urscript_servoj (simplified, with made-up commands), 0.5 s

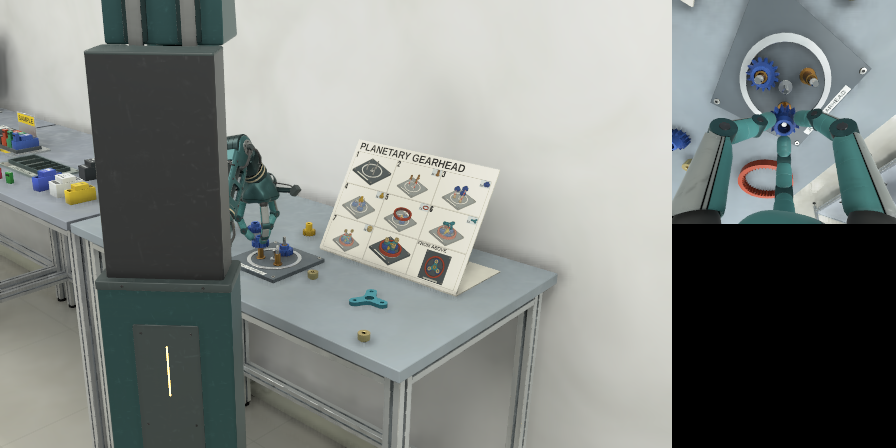R joints 8 4 127 -18 -94 -159, 415 -84 72, 0 -1 -100, -80 60 0, 27, tips 0 -20 152, 20 11 153, -20 12 153. Torso joints 710. Base. Camera -1356 -342 745, 94 4 -34, 4 -100 1
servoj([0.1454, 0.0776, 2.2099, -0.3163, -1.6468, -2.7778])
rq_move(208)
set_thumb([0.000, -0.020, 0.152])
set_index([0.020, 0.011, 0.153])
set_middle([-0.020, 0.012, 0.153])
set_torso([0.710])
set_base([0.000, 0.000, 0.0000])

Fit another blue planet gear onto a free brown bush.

servoj([0.1461, 0.0358, 2.1502, -0.3152, -1.5486, -2.7450])
rq_move(233)
set_thumb([0.000, -0.013, 0.149])
set_index([0.008, 0.004, 0.147])
set_middle([-0.009, 0.005, 0.147])
set_base([0.000, 0.000, 0.0001])
